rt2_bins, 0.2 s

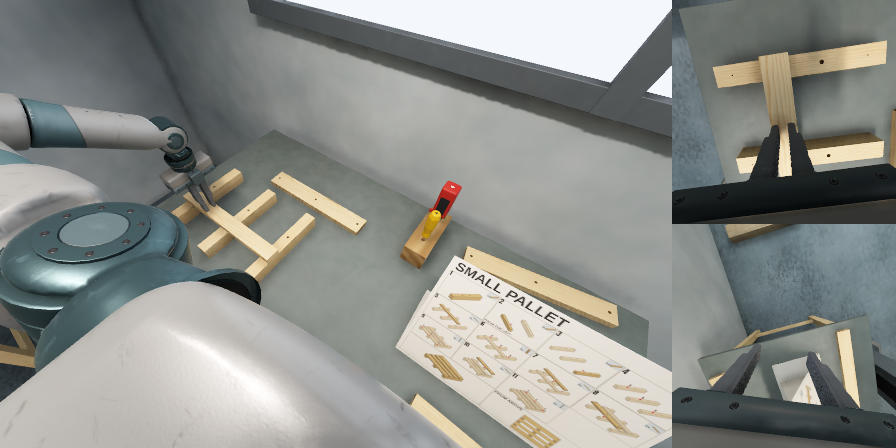R 423 -542 278, 0 0 -100, -91 40 0, 76. L 294 698 93, 0 1 -100, 100 1 0, 15. Base. Head 37 54. Camera 111 45 731, 47 36 -81, 61 -80 0

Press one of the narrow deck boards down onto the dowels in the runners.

0 128 128 128 128 128 128 103 128 144 125 128 128 128 226 128 128 128 128 128
